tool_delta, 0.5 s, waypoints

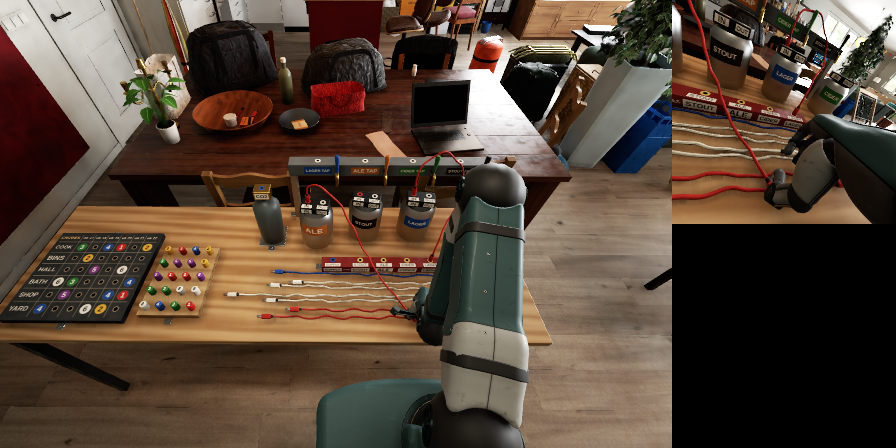R 233 866 412, -20 96 19, 53 -6 85, 14, tips 18 26 106, 17 68 108, 7 44 74. Base. Camera 949, 0 76 65, 100 0 0

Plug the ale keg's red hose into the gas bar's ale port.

R469500553498503509499t500500500i500500500m500499499 B500500500
